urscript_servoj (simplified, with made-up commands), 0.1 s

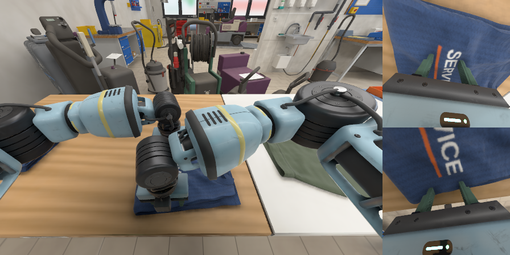R joints 128 2 -100 110 93 -78 104, 347 64 29, 0 1 -100, 5 -100 -1, 60. L joints 122 22 -93 95 -90 87 -104, 513 67 33, 0 0 -100, 6 -100 0, 60. Torso joints 348. Base. Head 0 42. Camera 218 0 435, 74 0 -67, 0 -100 0
right: servoj([2.2359, 0.0385, -1.7382, 1.9199, 1.6272, -1.3692, 1.8170])
right: rq_move(116)
left: servoj([2.1210, 0.3907, -1.6301, 1.6598, -1.5683, 1.5135, -1.8168])
left: rq_move(116)
set_torso([0.348])
set_base([0.000, 0.000, 0.0000])
set_head([-0.0013, 0.7335])

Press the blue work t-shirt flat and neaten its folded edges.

right: servoj([2.2177, 0.0355, -1.7558, 1.9158, 1.6050, -1.3584, 1.8185])
left: servoj([2.1012, 0.3892, -1.6407, 1.6551, -1.5873, 1.4957, -1.8191])
set_base([0.000, 0.000, 0.0003])
